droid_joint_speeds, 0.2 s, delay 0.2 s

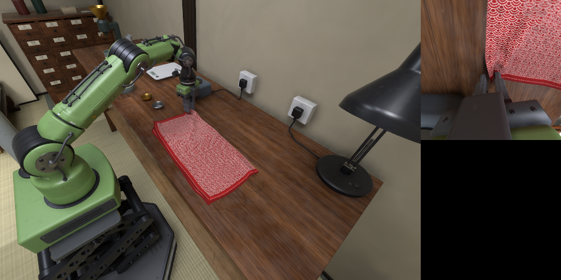R joints -8 56 27 54 54 62 48, 528 108 805, 0 0 -100, -97 -26 0, 20. Torso joints 57. Camera 132 -516 1295, 47 56 -68, 78 -62 3

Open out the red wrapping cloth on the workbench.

[0.24, -0.32, 0.40, 0.63, -0.06, -0.27, -0.31, 0.56, 0.000]
